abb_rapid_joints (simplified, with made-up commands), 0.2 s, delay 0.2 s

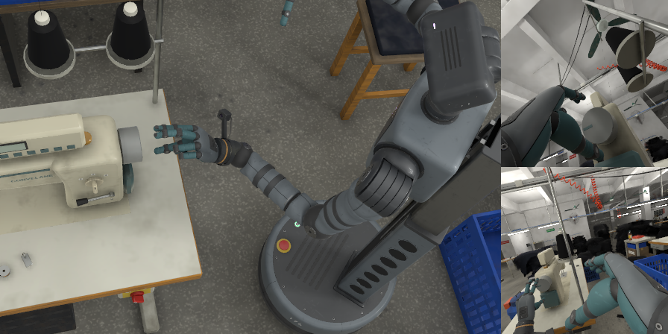R joints 35 48 -21 102 107 -44 9, 493 -96 1078, 1 89 -46, 88 20 42, 96, tips 15 -12 123, 21 106 124, 4 106 125, -13 107 122, -28 104 102. L joints 9 4 -14 77 54 67 -61, 522 270 950, 75 67 -3, 2 -6 -100, 96, tips 15 11 123, 24 -103 125, 6 -105 126, -10 -40 66, -21 -39 59. Torso joints 717. Camera 173 854 2374, 9 -41 -91, -84 -52 15
T_ROB_R: MoveAbsJ [34.8,47.7,-20.6,101.9,106.7,-44.3,8.9], v10, fine, tool0;
T_ROB_R: g_MoveTo 96.0;
T_ROB_R: Set_thumb [14.9,-12.0,123.1];
T_ROB_R: Set_index [21.1,105.6,124.2];
T_ROB_R: Set_middle [3.9,106.3,125.3];
T_ROB_R: Set_ring [-12.6,106.7,121.6];
T_ROB_R: Set_little [-28.2,104.3,102.2];
T_ROB_L: MoveAbsJ [8.8,4.2,-14.2,77.4,54.2,67.4,-61.0], v10, fine, tool0;
T_ROB_L: g_MoveTo 96.0;
T_ROB_L: Set_thumb [15.3,10.6,123.3];
T_ROB_L: Set_index [23.8,-102.8,125.3];
T_ROB_L: Set_middle [6.2,-105.0,125.6];
T_ROB_L: Set_ring [-9.8,-40.3,65.8];
T_ROB_L: Set_little [-21.4,-38.9,59.2];
Set_torso [716.6];

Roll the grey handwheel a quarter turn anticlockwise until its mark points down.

T_ROB_L: MoveAbsJ [13.3,7.8,-16.4,72.4,58.7,68.6,-59.8], v150, fine, tool0;
T_ROB_L: g_MoveTo 89.5;
T_ROB_L: Set_thumb [15.3,2.6,124.3];
T_ROB_L: Set_index [23.8,-100.8,125.3];
T_ROB_L: Set_middle [6.2,-102.0,125.6];
T_ROB_L: Set_ring [-9.8,-40.0,65.6];
T_ROB_L: Set_little [-21.4,-39.0,59.1];
